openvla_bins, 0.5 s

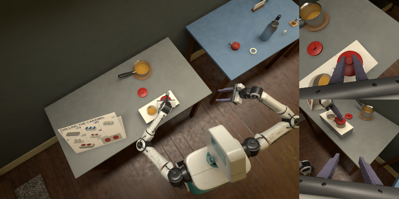R 487 -27 1417, -57 6 82, 31 -91 29, 64. L 125 -2 1571, 6 -23 97, 100 -5 -7, 24. Base. Camera 1630, -8 -32 -94

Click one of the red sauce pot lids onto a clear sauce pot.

128 128 128 128 128 128 127 129 132 135 132 128 126 0 128 128 128
